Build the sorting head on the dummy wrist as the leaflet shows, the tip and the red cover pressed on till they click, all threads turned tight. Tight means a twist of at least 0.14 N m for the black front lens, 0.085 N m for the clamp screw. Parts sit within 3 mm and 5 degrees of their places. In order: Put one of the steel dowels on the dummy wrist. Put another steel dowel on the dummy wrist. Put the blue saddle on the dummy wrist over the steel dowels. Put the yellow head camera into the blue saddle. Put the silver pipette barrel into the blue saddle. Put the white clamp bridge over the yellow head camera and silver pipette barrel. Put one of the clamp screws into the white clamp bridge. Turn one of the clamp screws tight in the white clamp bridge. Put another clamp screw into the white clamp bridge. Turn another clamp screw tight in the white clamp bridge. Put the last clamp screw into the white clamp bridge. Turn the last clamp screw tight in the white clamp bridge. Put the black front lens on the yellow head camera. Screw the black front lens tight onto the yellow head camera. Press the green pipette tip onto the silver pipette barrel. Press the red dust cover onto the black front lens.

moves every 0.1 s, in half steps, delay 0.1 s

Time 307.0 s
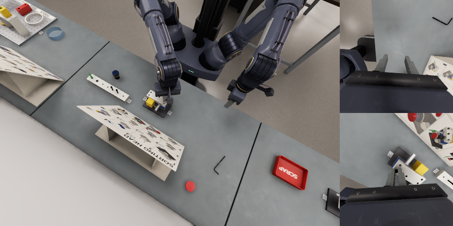C567 R512673341500600500402500483008e487594413 L582651331500600500450500413048e614570399

hold
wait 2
R499498501500550500500
R499500501500600500500
R499500501500620500500
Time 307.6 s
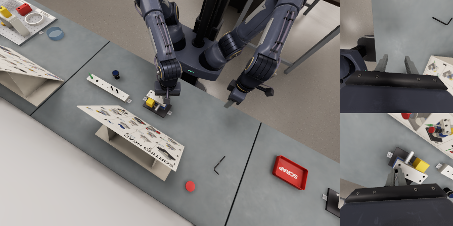C567 R512673341500600500402500519008e489592413 L582651331500600500450500413048e614570399

R499500501500618500500
R499500501500622500500
R499500501500624500500
R500500503500622500500
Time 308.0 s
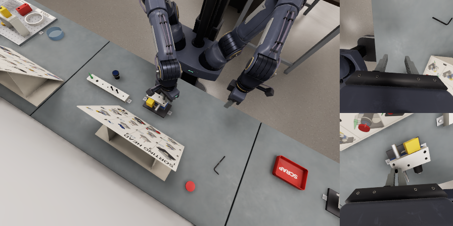C567 R512673341500600500452500588008e495590414 L582651331500600500450500413048e614570399

R499500501500622500500
R499500501500622500500
R500500500500620500500e540492500
R500500500500620500500
